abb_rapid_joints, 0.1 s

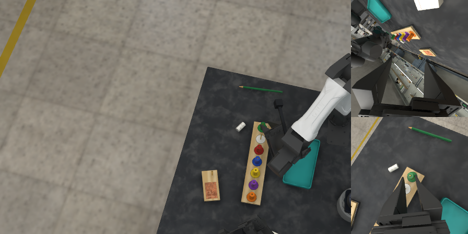R joints 54 5 128 57 129 -68, 298 -209 71, 43 -48 -76, -79 -61 -6, 25. L joints 7 -13 130 35 34 -26, 302 141 120, 16 -85 -50, 79 42 -45, 75. Camera 342 571 1801, 13 -40 -91, -98 -17 -7
T_ROB_R: MoveAbsJ [54.0,4.7,128.1,57.4,129.0,-68.4], vmax, fine, tool0;
T_ROB_R: g_MoveTo 25.3;
T_ROB_L: MoveAbsJ [6.6,-12.5,129.9,35.2,34.4,-26.2], vmax, fine, tool0;
T_ROB_L: g_MoveTo 75.0;

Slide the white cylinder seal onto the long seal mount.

T_ROB_R: MoveAbsJ [50.4,1.2,126.2,57.7,124.4,-68.3], vmax, fine, tool0;
T_ROB_R: g_MoveTo 30.4;
